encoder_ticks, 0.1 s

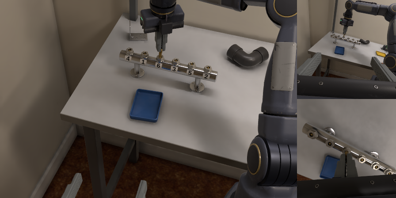R joints 67 25 57 75 -41 86 -135, 424 -495 129, 0 -1 -100, -83 -55 0, 2. L joints 2 2 1 119 65 71 70, 360 46 255, 9 -98 -18, -98 -12 13, 110. Torso joints 430. Camera 185 394 894, 20 -65 -73, -95 -31 2
2806,2334,2701,2905,1582,3027,512,2,2069,2069,2062,3404,2793,2851,2844,110,430

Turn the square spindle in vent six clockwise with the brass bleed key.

2808,2336,2700,2909,1581,3021,512,0,2069,2069,2062,3404,2793,2851,2843,110,430
